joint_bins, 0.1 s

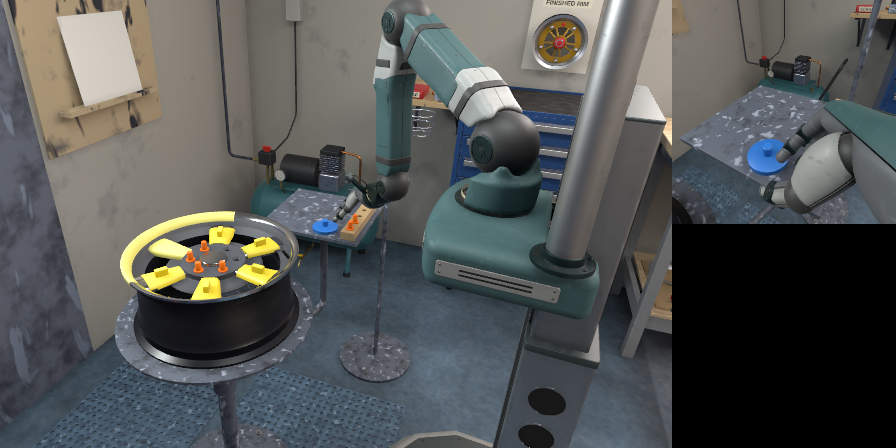R joints 36 54 132 -58 55, 469 -251 91, 63 15 -76, 23 -97 -1, 14, tips 15 26 124, 15 67 125, 7 44 74. Torso joints 725. Base. Camera 1 873 698, 34 -82 -46, -92 -40 2

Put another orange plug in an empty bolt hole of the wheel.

138 129 125 130 128 38 128 128 128 128 128 128 128 128 128 128 128 128 128
